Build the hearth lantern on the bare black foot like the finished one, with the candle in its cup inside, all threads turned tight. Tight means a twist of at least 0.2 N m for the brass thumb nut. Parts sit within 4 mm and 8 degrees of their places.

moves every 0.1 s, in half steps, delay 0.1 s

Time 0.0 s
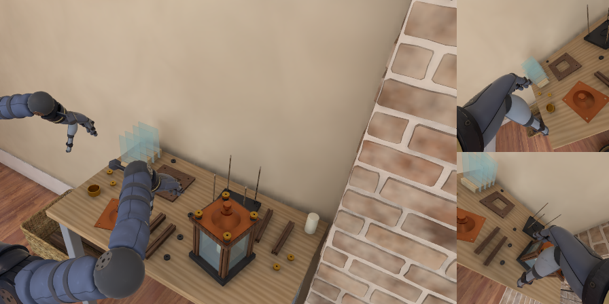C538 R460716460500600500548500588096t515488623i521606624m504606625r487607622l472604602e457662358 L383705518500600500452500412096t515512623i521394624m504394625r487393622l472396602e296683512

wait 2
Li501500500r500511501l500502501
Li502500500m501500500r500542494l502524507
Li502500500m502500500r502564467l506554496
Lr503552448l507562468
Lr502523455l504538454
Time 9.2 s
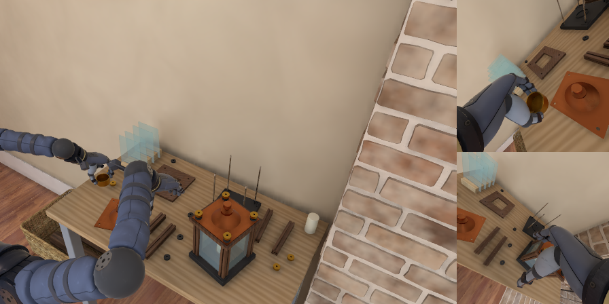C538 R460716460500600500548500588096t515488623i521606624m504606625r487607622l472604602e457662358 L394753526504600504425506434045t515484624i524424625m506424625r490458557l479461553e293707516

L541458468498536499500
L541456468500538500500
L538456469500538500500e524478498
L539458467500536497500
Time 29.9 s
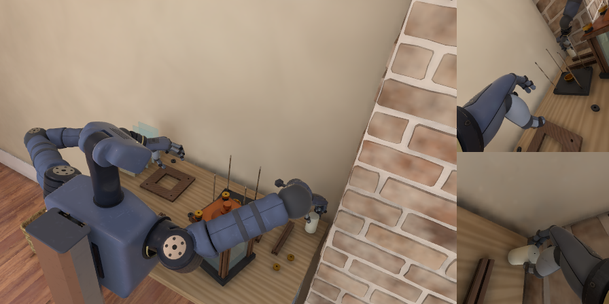C538 R600769505521596484575494566037t515520624i524572625m506573625r490540561l479540555e555679431 L459741541545588512414547478066t515494624i524413625m506413625r490459566l478461560e336719533

R498454499
R500462500r500501497l500501498
R500476500
hold
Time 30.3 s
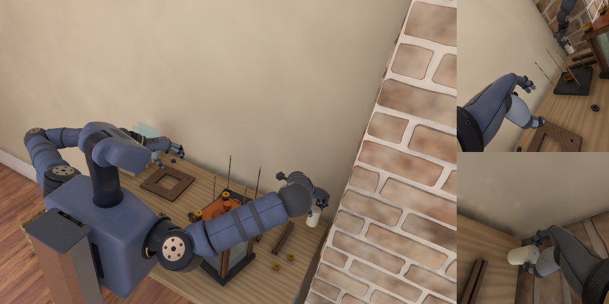C538 R600762505521596484575494566037t515520624i524572625m506573625r490540558l479540553e554676429 L459740541545588512414547478066t515494624i524413625m506413625r490459566l478461560e336719533

Rr500501499l500501499
hold
hold
Rr499501499l501499501
hold
hold
Rl501499501
hold
Rl501499501
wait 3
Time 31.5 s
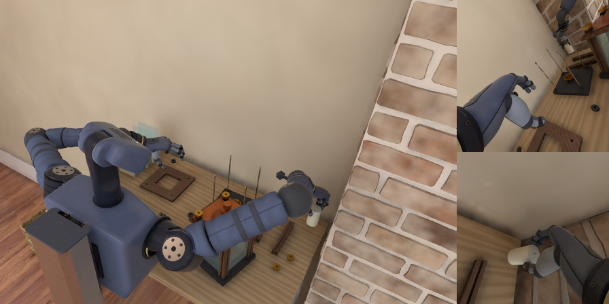C538 R600761505521596484575495566037t515520624i524572625m506573625r490542557l479540553e554675428 L459740541545588512414547478066t515494624i524413625m506413625r490459566l478461560e336719533

R500484500
R500464500
R500438500
R498424499e500488470 L498498499
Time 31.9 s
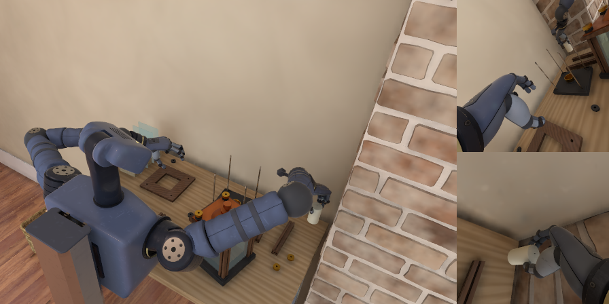C538 R600756505521596484575495566037t515520624i524572625m506573625r490542557l479540553e553674427 L459741541545588512414547478066t515494624i524413625m506413625r490459566l478461560e336719533

R498434499e503496472
R501456498
R502478501
hold
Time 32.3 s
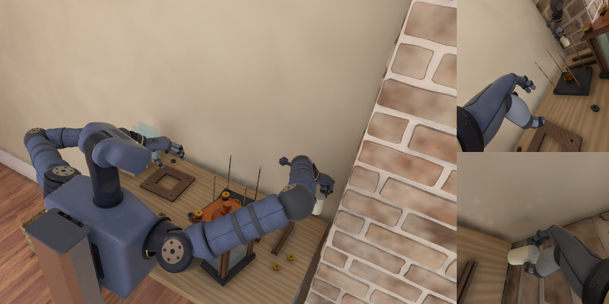C538 R600744505521597484575494566037t515520624i524572625m506572625r490542557l479540553e553672422 L459740541545588512414547478066t515494624i524413625m506413625r490459566l478461560e336719533

hold
hold
R498484499
R498464499
